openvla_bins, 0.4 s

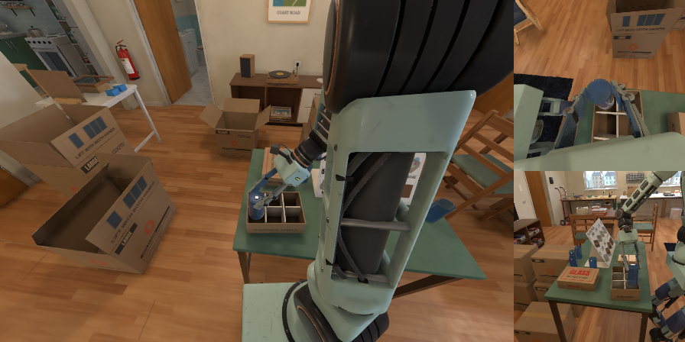R 3 85 573, -65 64 42, -25 -69 67, 52. Base. Camera 666, 0 -70 -72

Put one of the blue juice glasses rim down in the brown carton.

128 139 141 128 128 128 73 128 128 128
